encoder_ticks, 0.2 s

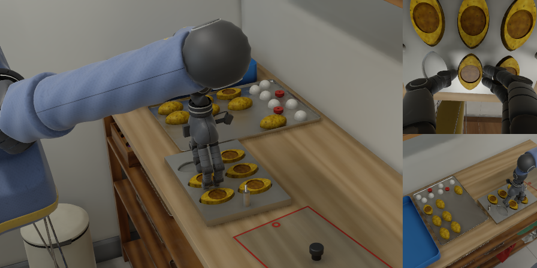R joints 130 53 -128 139 -70 11 -91, 523 -292 43, 1 0 -100, -15 -99 0, 55, tips 0 -39 177, 15 38 178, -15 39 178. Torso joints 536. Base. Camera -161 -1623 958, 40 79 -47, 87 -48 -6
3526,2650,593,3624,1249,2177,1009,55,0,-39,177,15,38,178,-15,39,178,536,0,0,2048

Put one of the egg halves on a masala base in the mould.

3529,2650,595,3625,1248,2181,1011,57,0,-40,177,15,39,178,-15,38,178,536,0,0,2048
